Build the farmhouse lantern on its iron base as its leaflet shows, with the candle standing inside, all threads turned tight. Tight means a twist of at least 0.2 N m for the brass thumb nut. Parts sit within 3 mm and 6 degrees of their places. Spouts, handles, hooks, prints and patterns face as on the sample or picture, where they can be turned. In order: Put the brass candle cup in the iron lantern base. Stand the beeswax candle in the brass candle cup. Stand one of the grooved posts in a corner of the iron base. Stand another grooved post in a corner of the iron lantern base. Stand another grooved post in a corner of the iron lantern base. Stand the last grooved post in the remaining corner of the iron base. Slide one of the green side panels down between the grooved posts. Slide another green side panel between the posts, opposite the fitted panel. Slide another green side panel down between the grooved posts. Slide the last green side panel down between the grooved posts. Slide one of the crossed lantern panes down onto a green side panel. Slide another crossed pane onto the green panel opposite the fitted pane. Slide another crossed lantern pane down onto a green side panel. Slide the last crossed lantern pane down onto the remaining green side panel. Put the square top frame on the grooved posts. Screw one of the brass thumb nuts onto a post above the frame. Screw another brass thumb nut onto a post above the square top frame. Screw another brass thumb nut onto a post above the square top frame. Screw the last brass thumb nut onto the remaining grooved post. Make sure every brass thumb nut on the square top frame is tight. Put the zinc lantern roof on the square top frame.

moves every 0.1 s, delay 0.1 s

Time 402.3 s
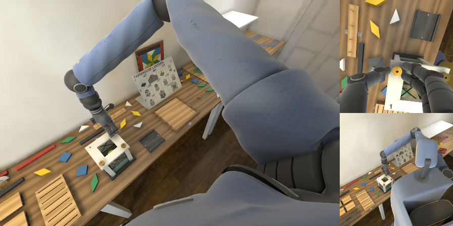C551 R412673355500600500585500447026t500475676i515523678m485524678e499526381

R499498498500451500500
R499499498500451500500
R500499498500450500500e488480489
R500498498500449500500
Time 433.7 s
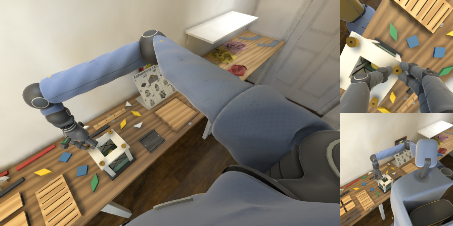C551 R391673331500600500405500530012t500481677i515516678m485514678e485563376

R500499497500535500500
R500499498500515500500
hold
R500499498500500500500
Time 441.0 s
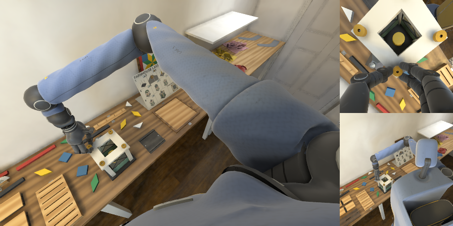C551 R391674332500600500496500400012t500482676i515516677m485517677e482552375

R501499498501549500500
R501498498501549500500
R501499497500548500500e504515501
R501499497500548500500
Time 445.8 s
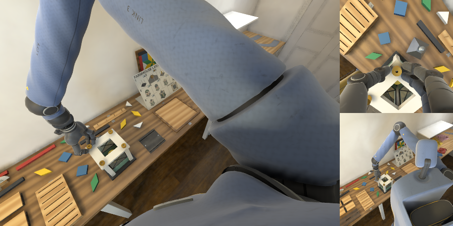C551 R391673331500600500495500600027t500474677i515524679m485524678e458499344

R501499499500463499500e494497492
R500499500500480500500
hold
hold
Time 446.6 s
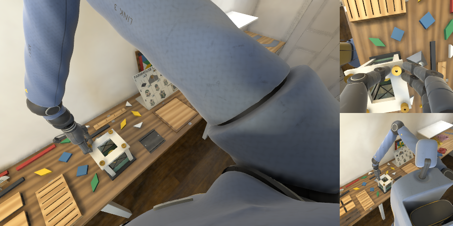C551 R391673331500600500446500584027t500474677i515524679m485524678e455496339

R501499497e505508510
R501500498500502500500t500506500i500494500m500494500e506510513
R501500499500506500500t500505498i500496498m500496498e509512517
R501500498500517500500t500513494i500491496m500491496e518525531
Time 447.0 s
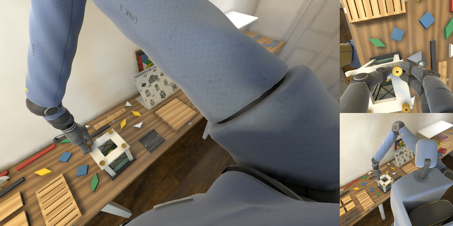C551 R391674331500600500448500586017t500479677i515518679m485520679e457498342

R500500498500528500500t500518492i500488495m500486495e525537541
R500499499500539500500t500514494m500487495e523535536
R500498499500547500500t500515494i500488496m500486495
R499499499501550500500i500489496m500488496
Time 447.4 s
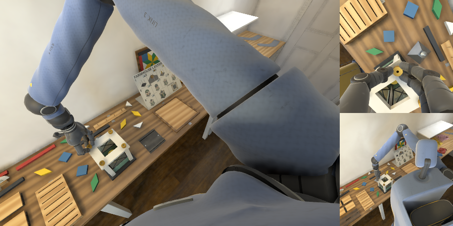C551 R391673330500600500494500600012t500482676i515516677m485517677e465510356

R499499499501551500500t500514494m500489496
R499499499501551500500i500490496
R500499499500550500500
R500499499500550500500t500513494i500491496m500490496
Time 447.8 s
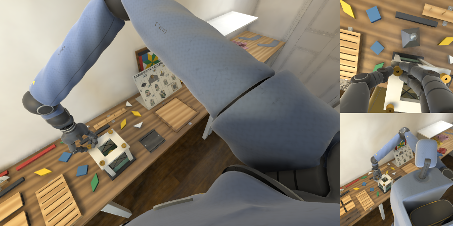C551 R391673331500600500566500575012t500482676i515516677m485517677e471521364

R500499499500551500500e509522511
R500499499501551500500t500513495
R500498499501550500500t500514494i500490496m500489496
R501499499500550500500t500515494
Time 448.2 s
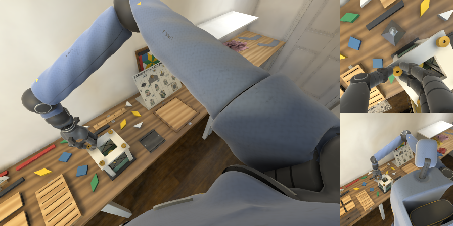C551 R390673331500600500600500508012t500482676i515516677m485517677e475530369

R501499499500549500500e507518507
R501498499500545500500e503510503
R501499499501542500500
R501499499501544500500
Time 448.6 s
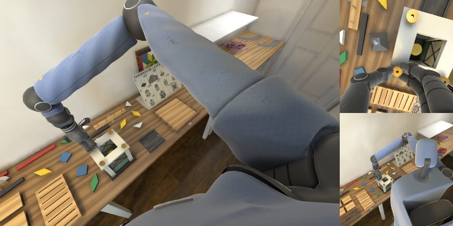C551 R391674332500600500580500440012t500482676i515516677m485517677e478538372

R501498499500547500500e505519504
R501499498500548500500
R501499498500548500500
R501498498500548500500
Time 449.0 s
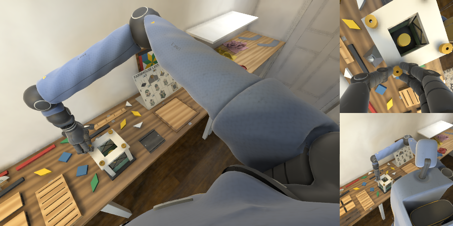C551 R391673332500600500522500402012t500482676i515516677m485517677e481546375

R501499498501548500500
R501499498501548500500e502515501
R501499497500549500500
R501499497500549500500t500513495i500491497
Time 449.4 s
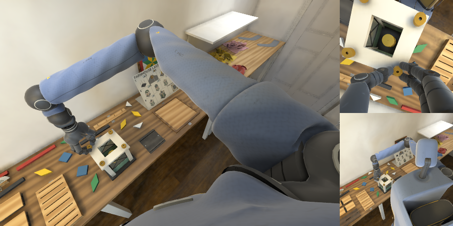C551 R391675332500600500450500413012t500482676i515516677m485517677e484556376

R501498497500548500500
R501499497500548500500e502515500
R500499497501549500500t500512495i500492497m500490496
R500499497501547499500t500511495
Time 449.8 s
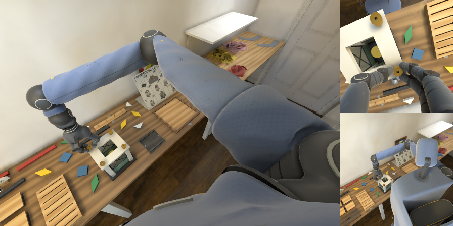C551 R392675331500600500405500470012t500482676i515517677m485518677e486563377

R500499497500544500500m500490496e500507500
R500499497500544500500e497492500
R500498498500546500500t500512495i500491497m500489496
R499499498500547500500t500513494i500489496m500488495
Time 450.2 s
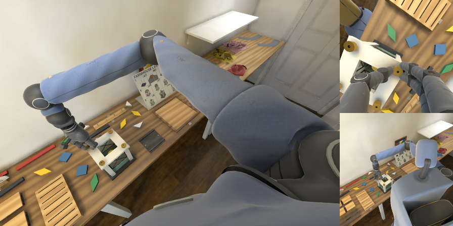C551 R392673331500600500407500538013t500482675i515517677m485518677e485563377

R500498498500535500500t500514494m500487495
R500498498501516500500
hold
hold
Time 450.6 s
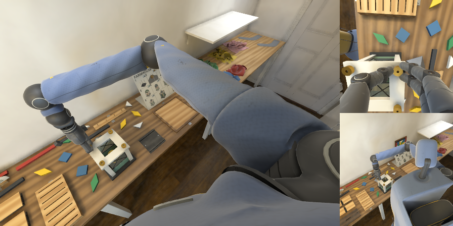C551 R392673330500600500430500572012t500483675i515517677m485518677e486568376

R499498500500498500500t500510496i500492497m500491497e498491500
R498498500500494500500t500503499i500498499m500497499e496480500
R498498500500483500500t500499500i500501500m500501500
R499498501500471499500t500498500i500503500m500503500
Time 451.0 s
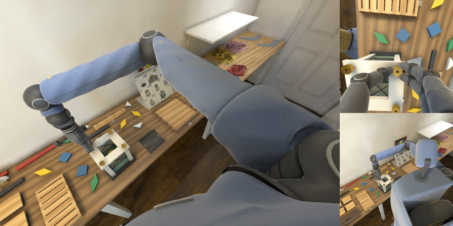C551 R391674331500600500426500567014t500481676i515517677m485518677e485564376

R499498501500462500500t500498500i500504500m500504500
R499498500500456500500t500498499m500504500
R500499500500452500500m500502500
R499499500500451500500
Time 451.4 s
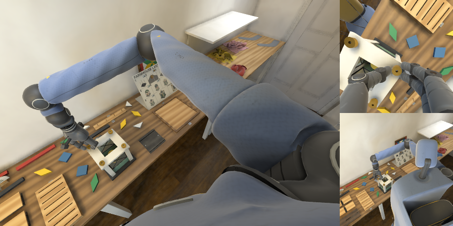C551 R391673331500600500401500513022t500477676i515521677m485522677e484558376

R500499500500451500500
R499498499500451499500e493479497
R499498499500451499500
R499499499500451500500e494479496
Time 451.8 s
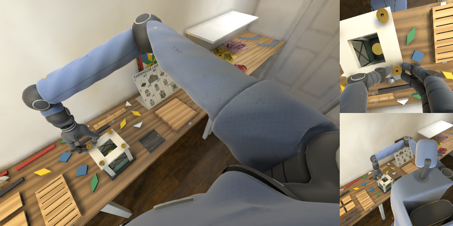C551 R391673332500600501419501442022t500477675i515521677m485522677e482550375

R499499500499451500500i500502500
R499498500499451500500t500498501m500501500
R499499499500451500500e493481494
R498499499500450500500t500498501i500501501m500501501
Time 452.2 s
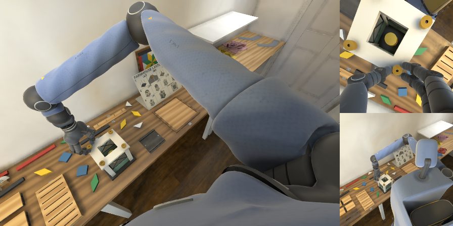C551 R391674332500600500471500404023t500477675i515522677m485522677e480542374

R498499498500450500500
R499498499500451500500i500501500e492479492
R499498499500451500500
R499499498500451500500
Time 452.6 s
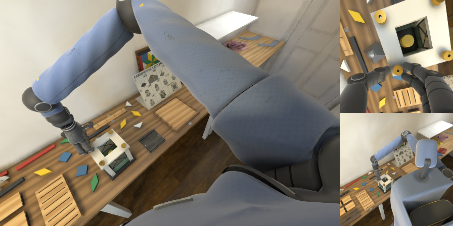C551 R390673332500600500553500415026t500475676i515524678m485524678e476532370

R499499498500450500500e489479488
R499499498500449500500
R499498497500448500500
R500498497500448500500e488479485
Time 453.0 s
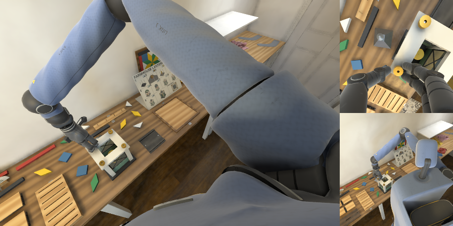C551 R390673332500600500597500477026t500475676i515524678m485523678e471522365

R500499498500449499500m500501500
R500499498499449499500
R500498499499449500500e489480483
R501498499500449500500
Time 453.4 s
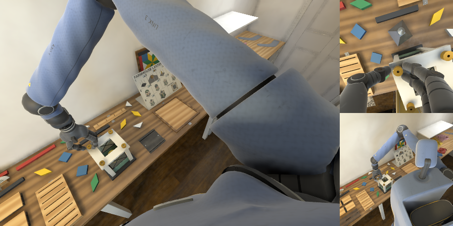C551 R390673331501600500590499544026t500475676i515524678m485524678e466512358

R501498498500448500500
R501499498499448500500
R501499499499449500500e486483478
R501499499500449500500
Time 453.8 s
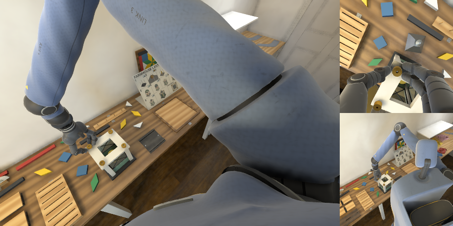C551 R390673331500600500523500597027t500475676i515524678m485524678e460503349

R501498499500452500500
R501498499500456500500e493494489
R501499500500465500500e500500500
R501499500500482500500
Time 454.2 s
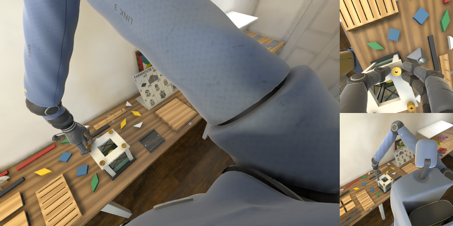C551 R391673331500600500454500589027t500475676i515524678m485524678e455496340

R501499500500495500500
hold
hold
hold
R501499497500501500500t500502500i500498500m500497500e504507509
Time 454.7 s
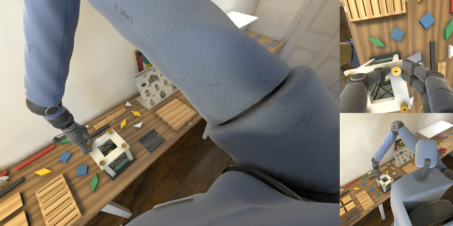C551 R391673331500600500446500584027t500475676i515524678m485524678e455496339

R502500496t500504500i500496500m500494500e506510513
R502500498500503500500t500504500i500496500e506511513
R501499498500506500500t500504500i500496500m500495499e508512515
R501499498500516500500t500504500i500496500m500499499e517525530
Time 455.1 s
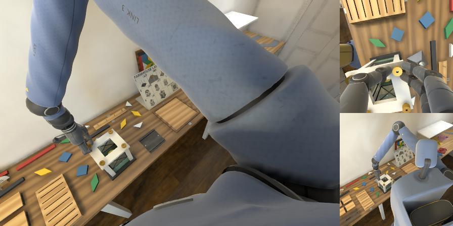C551 R391674331500600500449500586019t500478676i515521678m485520679e457499343

R500499498500528500500t500507497i500495498m500493497e525537541
R500500499500539500500t500514494i500490496m500485495e522539536
R500500499500547500500t500520491i500485494m500479492
R499499498501551500500t500519491
